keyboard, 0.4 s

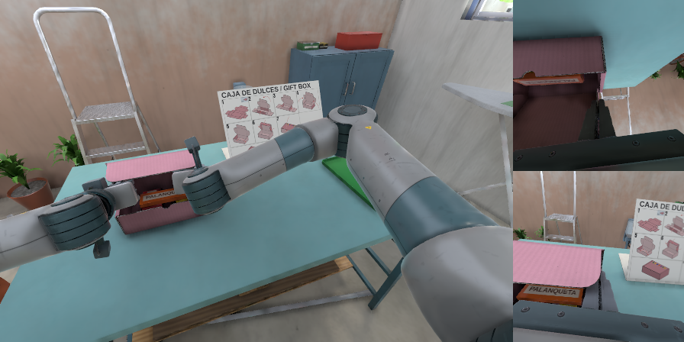R -165 387 518, -28 44 85, 95 4 30, 2. L -369 387 440, -34 44 83, -91 4 -40, 4. Base. Head -21 37. Camera 1314, 0 61 80, 100 0 0

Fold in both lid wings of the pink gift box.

R> x2 L> d4 r5 s9 z20
